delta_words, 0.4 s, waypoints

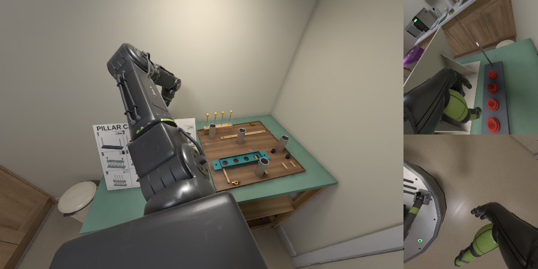R 197 988 -373, -74 67 1, 67 74 -8, 96, tips 15 -12 123, 21 106 124, 4 106 125, -13 107 122, -28 104 102. L -234 442 594, -2 100 1, 77 1 64, 31, tips 15 -15 124, 15 -78 125, 6 -43 74, -10 -40 66, -21 -39 59. Base. Head 73 42. Camera 1426, 0 67 74, 100 0 0

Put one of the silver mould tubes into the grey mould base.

R right 0 tipaway 0t500500500i500500500r500500500 L right 16 up 71 away 5 tipnear 2 cw 19 tipright 2 open 1t500500500i500500500m500500500r500500500l500500500 B500500500
